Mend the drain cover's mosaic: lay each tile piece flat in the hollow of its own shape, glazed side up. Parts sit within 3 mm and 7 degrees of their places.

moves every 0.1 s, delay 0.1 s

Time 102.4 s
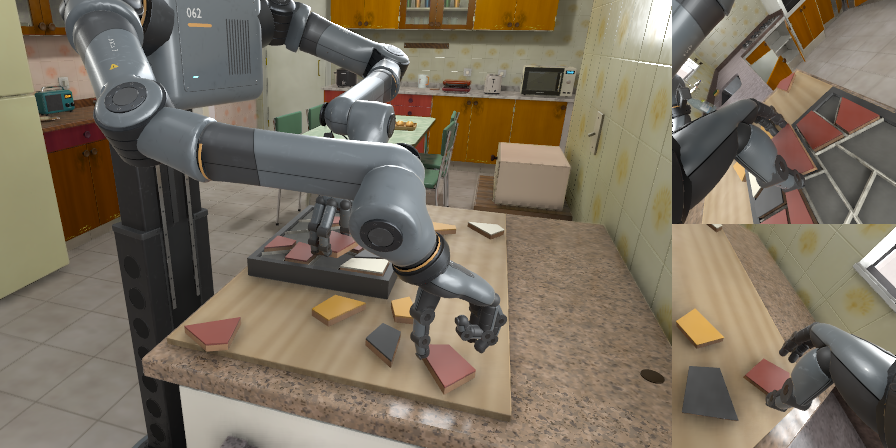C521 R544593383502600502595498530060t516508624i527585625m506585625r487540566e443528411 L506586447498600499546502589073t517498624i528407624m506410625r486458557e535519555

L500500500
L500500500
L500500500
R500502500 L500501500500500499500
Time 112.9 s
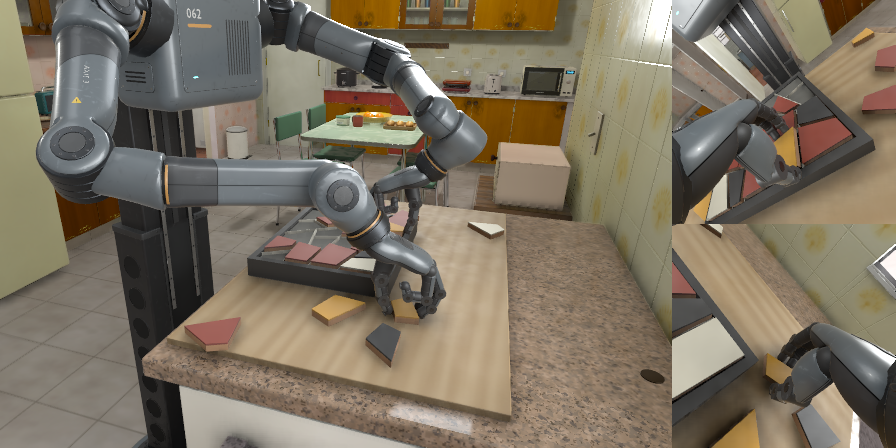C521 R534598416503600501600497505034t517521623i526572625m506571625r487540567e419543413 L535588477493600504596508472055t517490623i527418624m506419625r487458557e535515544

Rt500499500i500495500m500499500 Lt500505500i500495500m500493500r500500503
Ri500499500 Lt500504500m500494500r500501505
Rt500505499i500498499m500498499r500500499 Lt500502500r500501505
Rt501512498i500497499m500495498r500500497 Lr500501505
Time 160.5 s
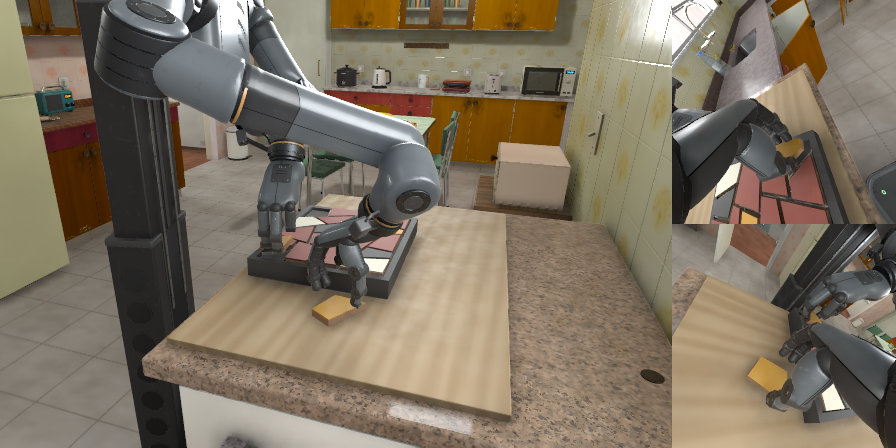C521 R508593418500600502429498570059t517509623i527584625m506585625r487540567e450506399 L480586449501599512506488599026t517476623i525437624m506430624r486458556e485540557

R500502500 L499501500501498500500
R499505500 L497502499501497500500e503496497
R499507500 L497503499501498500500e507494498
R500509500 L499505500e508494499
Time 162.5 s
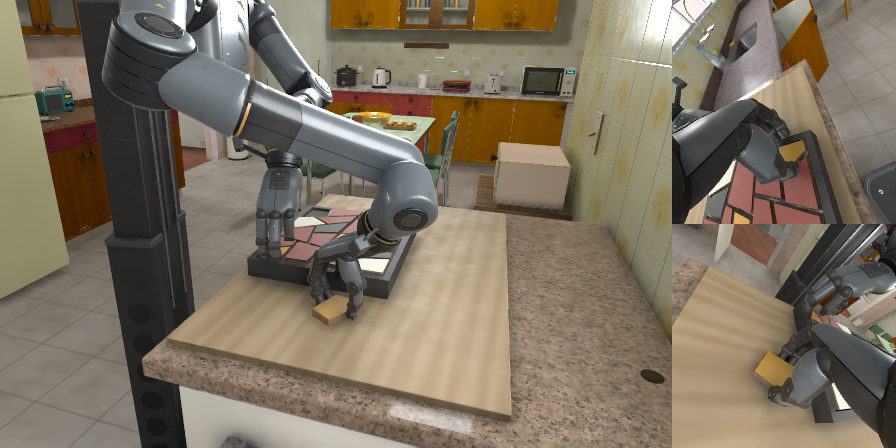C521 R508598418499600502429498570042t517517624i526574625m506576625r487540564e451509400 L479589448501599513503487599041t516482624i526425624m506424625r487460565e490536556

R500483500r500500497 L503483506e519484504
R501476501r500500497 L507475512500499500500t500502500i500497500m500497500e526478510
R504473503500502500500 L512471520499498500500t500508500i501491500m500492500e524481519
R508473506500505500500r500501497 L517469528499498500500t500513500i501486500m500486500
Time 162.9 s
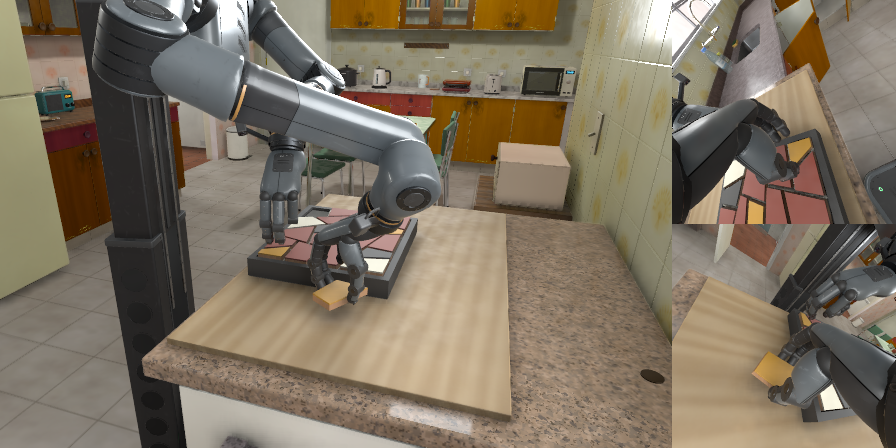C521 R508590418500600502429498571042t517516624i526574625m506576625r487540560e450505399 L482580452501599513502487599044t516483624i526423624m506423625r487460566e498529558

R518477511500510500500 L521468536499498500500t501517500i502484500m500484500
R528482517501515500500 L523469541499497500500
R537489524501521501500r500501498 L524474542499497500500t500507500m500494500
R541496528500526501500 L525479542499497500500i500498500
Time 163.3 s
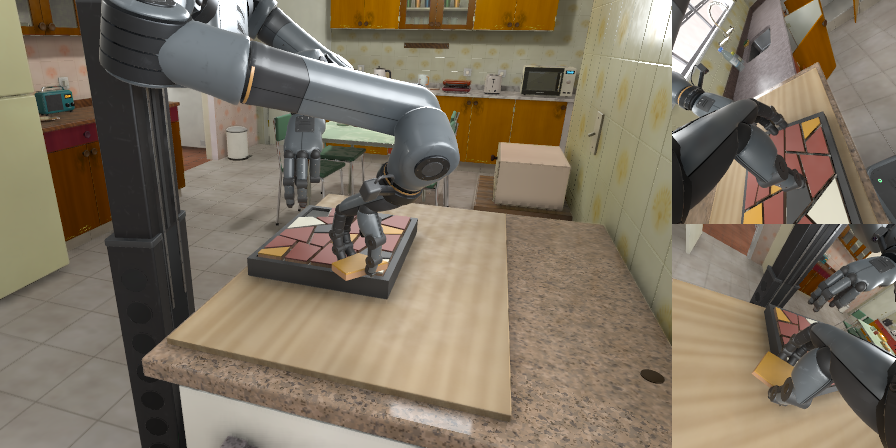C521 R517581423500600503443498582042t517516624i526574625m506576625r487541558e451503399 L491566467501599510498490599078t517500624i528406625m506406625r487460566e505525573

R540500530500529500500 L524487543500497501500
R536500531501530500500 L522493543500497500500
R530500532501529500500 L521498542500497500500
R524500532500529500500 L520500542499497500500
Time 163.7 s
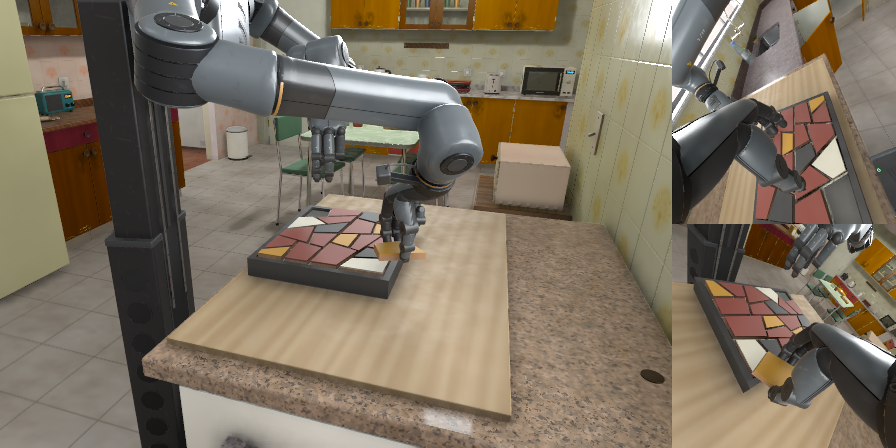C521 R534581437499600504483496598042t517516624i526574625m506576625r487542556e458509402 L501561486500600509493491599080t517502624i528405625m506405625r487460566e505521593

R518500533500530499500e493501498 L520501542499497500500
R513500533501530499500e489499496 L520501542500497500500
R508501533501530499500 L519500542500497500500
R502502533500530499500 L518500542499497500500
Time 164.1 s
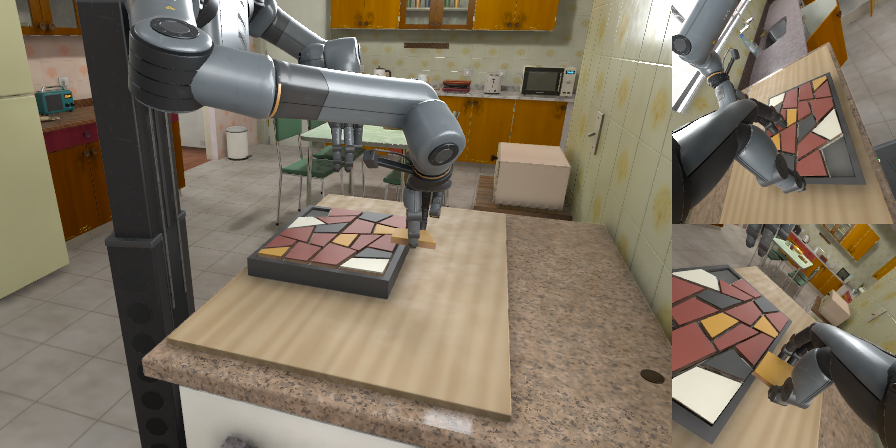C521 R542581451500600505528495596042t517516624i526574625m506576625r487542556e456510402 L510561504500600507489493599080t517502624i528405625m506405625r487460566e500517612

R496501534500530499500 L517501541499497500500
R491501535501530499500 L517501541499497500500
R484501537501529498500e475522505 L517500542499497500500
R479501539501528498500e468539515 L516500542499497500500
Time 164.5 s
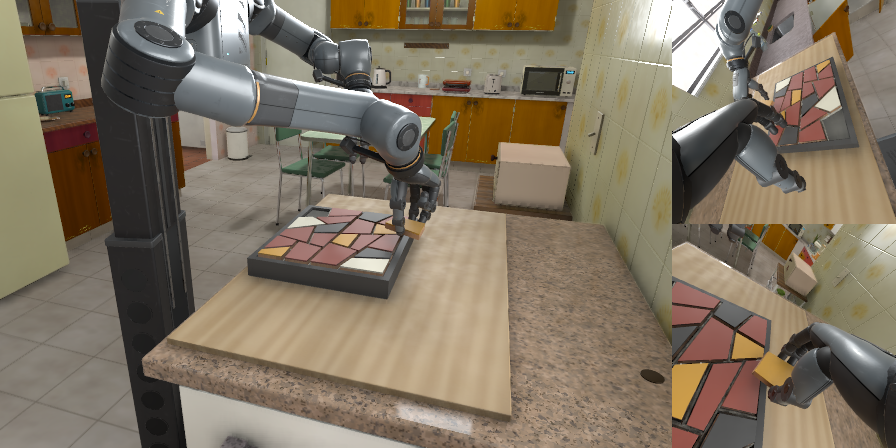C521 R540581465502600505567495574042t517516624i526574625m506576625r487542556e450511401 L518561522499600504484496599080t517502624i528405625m506405625r487460566e490509628

R473500539501529498500 L516501542500497500500
R469499538501530498500 L515501541500497500500
R463500538501530498500 L515501542499497500500
R458500539500530498500 L514500542499497500500
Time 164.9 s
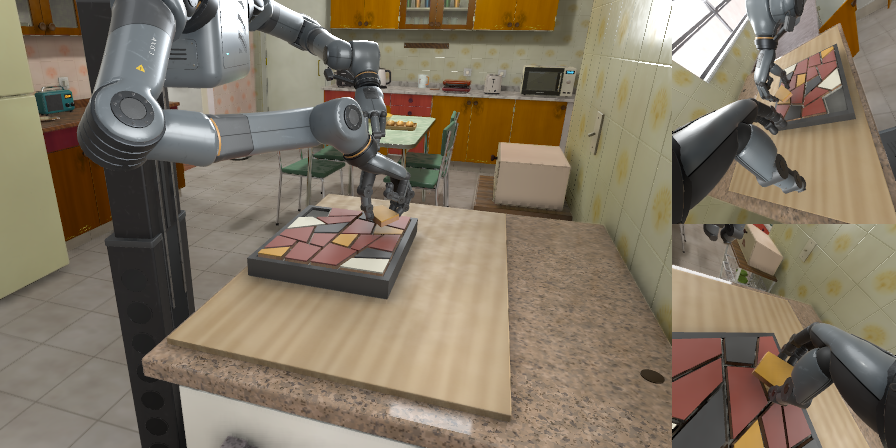C521 R529581481506600506592493538042t517516624i526574625m506576625r487542556e435531411 L526561540499600503479497598080t517502624i528405625m506405625r487460566e481498639

R453499539500529498500 L513500542499497500500
R449500538500528498500 L512501541499497500500
R451503533500525499500e458513548 L511501536500497500500
R457506528500521499500e466505537 L509500529500498500500
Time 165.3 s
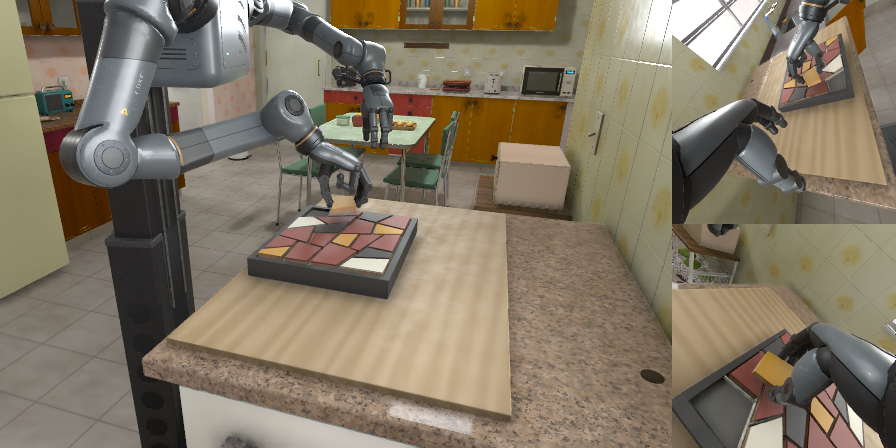C521 R509581497510599504599491495042t517516624i526574625m506576625r487542556e415546435 L531561558500600500474500597080t517502624i528405625m506405625r487460566e472487645

R468507519500514499500 L507500519500498500500
R480507511500508500500 L505500511
R491505504500504501500
L501500500500500500500
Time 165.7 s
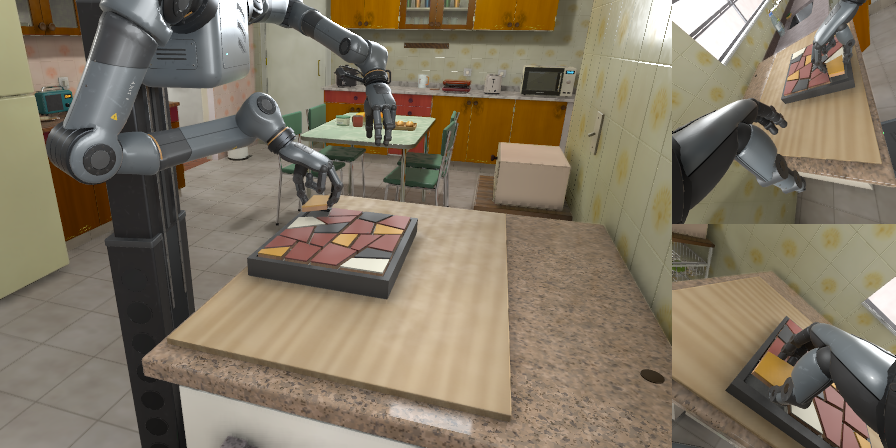C521 R497584505511599502597490476042t517516624i526574625m506576625r487542556e403547446 L534561566500600500472500596080t517502624i528405625m506405625r487460566e468482647

R500500500
hold
hold
R499501500499500500500
R499502499498500501500
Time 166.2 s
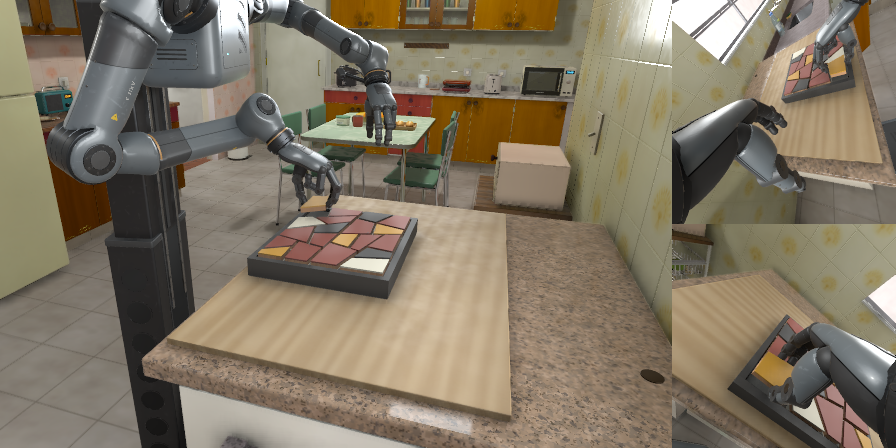C521 R497584505511599502597490476042t517516624i526574625m506576625r487542556e403547447 L534561566500600500472500596080t517502624i528405625m506405625r487460566e468482647

R500504499 L500500500
R500505499
R500504500
R499503500
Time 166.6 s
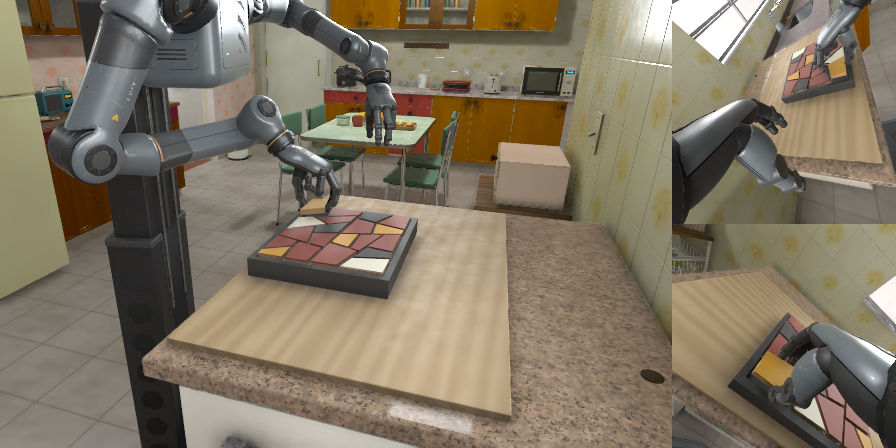C521 R497586504510600500597491476042t517516624i526574625m506576625r487542556e403547448 L534561566500600500472500596080t517502624i528405625m506405625r487460566e468482647

R500503500
R500503500t501511499i500495499m500494499r500501500
Rt500504500i500498500m500498500r500501500
Rt500499500i500501500m500501500r500499500
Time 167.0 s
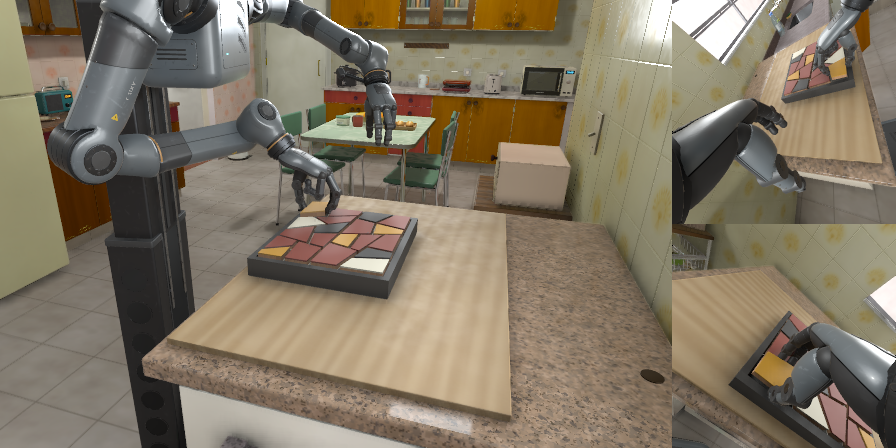C521 R497588504510600500597491476042t517516624i526574625m506576625r486542556e403547447 L534561566500600500472500596080t517502624i528405625m506405625r487460566e468482647

Rt500499500i500502500r500499500
Rt500499500i500502500m500502500
Rt500498500i500503500m500502500
Rt500496500i501507500m500506500r500499504
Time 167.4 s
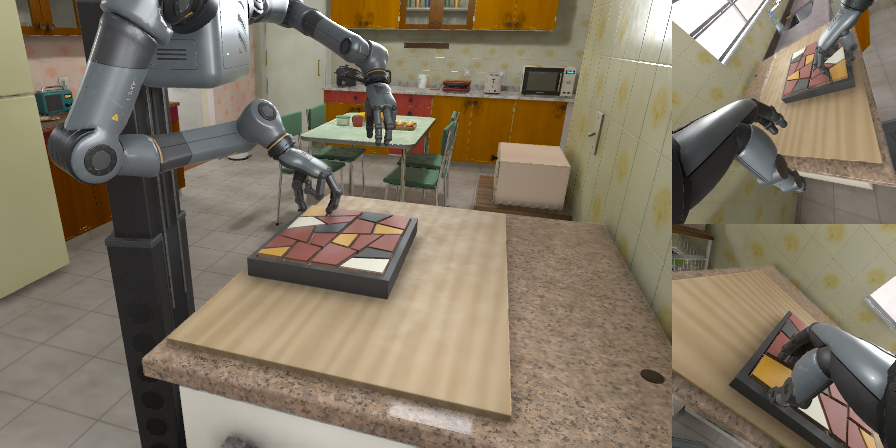C521 R497588504510600500597491476046t516514624i526576625m506577625r487542556e403547447 L534561566500600500472500596080t517502624i528405625m506405625r487460566e468482647

Rr500498506
Rr500499508
Ri500501500m500501500
R500499500r500500504
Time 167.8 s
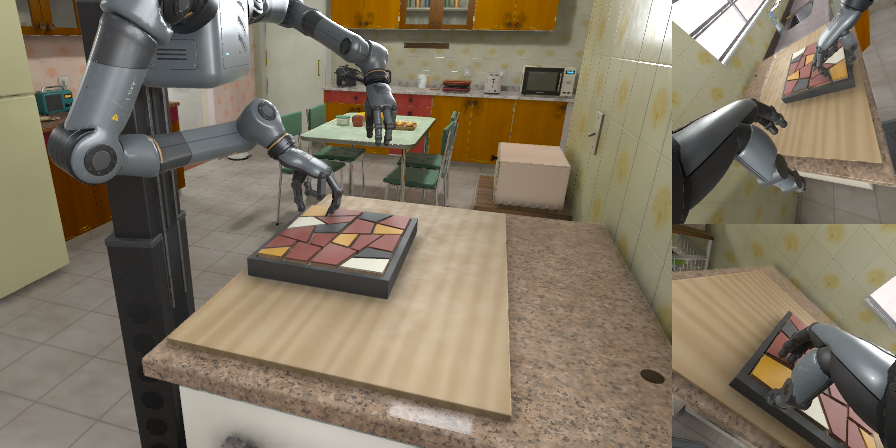C521 R497588504510600500597491476055t516511624i527582625m506583625r487540562e403547447 L534561566500600500472500596080t517502624i528405625m506405625r487460566e468482647

R500496500
R501491499
R507482496500498500500r500500501
R516475491500496500500t500497500i500503500m500503500
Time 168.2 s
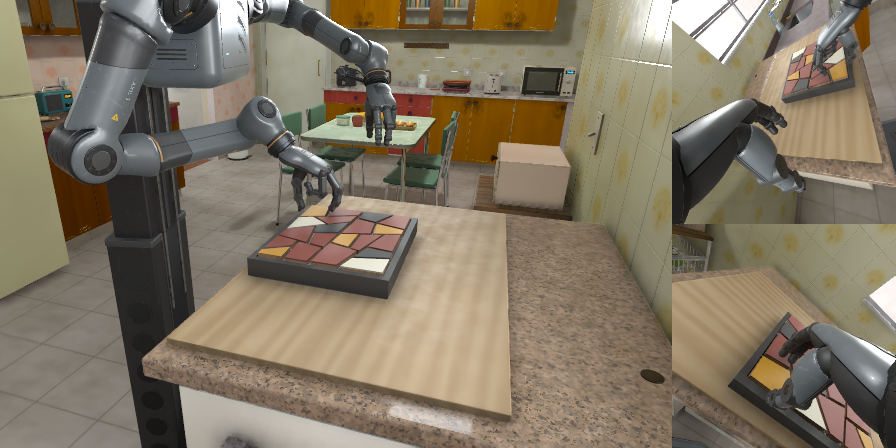C521 R497586504510600500597491476056t516511624i527582625m506583625r487540566e403547448 L534561566500600500472500596080t517502624i528405625m506405625r487460566e468482647

R528471483500493501500t500492500i501509500m500509500e522506491
R538469476500491501500t500488500i501512500m500512500e532507487
R543468471500489501500e537506484
R544469468500487501500
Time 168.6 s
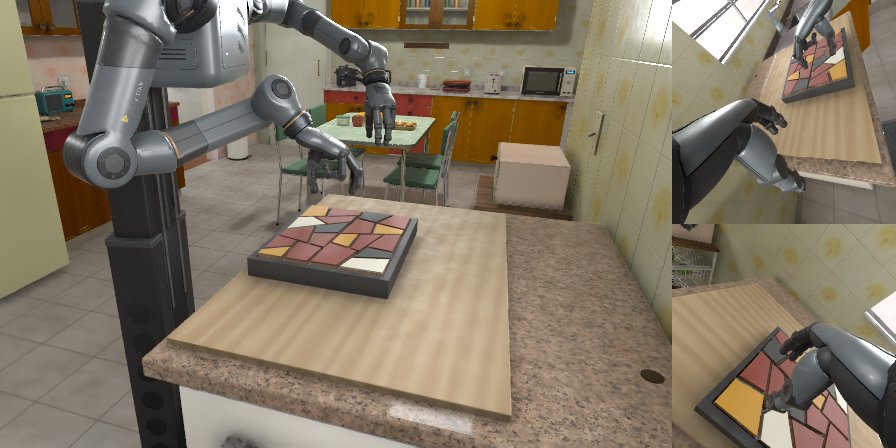C521 R508573497509600501599491486071t516503624i528591625m506591625r487540567e412549444 L534561566500600500472500596080t517502624i528405625m506405625r487460566e468482647

R540474467500486501500
R534481467499486502500
R528489468499487501500
R523495469500487501500
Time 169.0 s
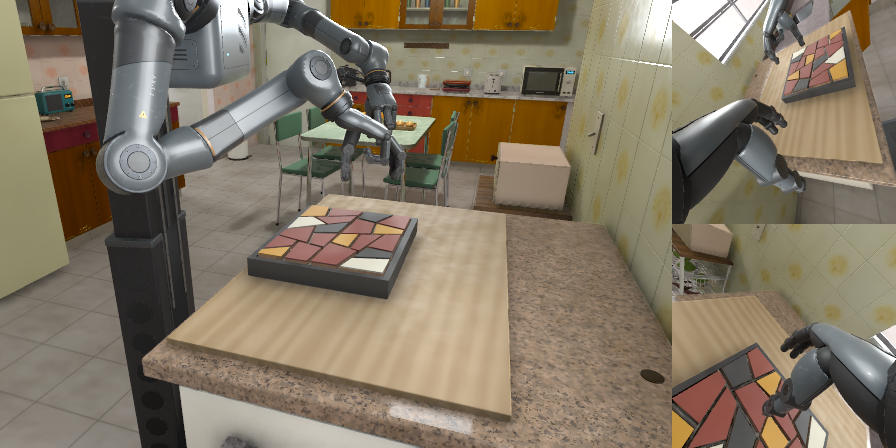C521 R527562481506600502599494509081t516498624i528595625m506595625r487540567e429548433 L534561566500600500472500596080t517502624i528405625m506405625r487460566e468482647

R517498469500486501500
R512500469500486501500
R506500469500487501500
R500500469499487501500
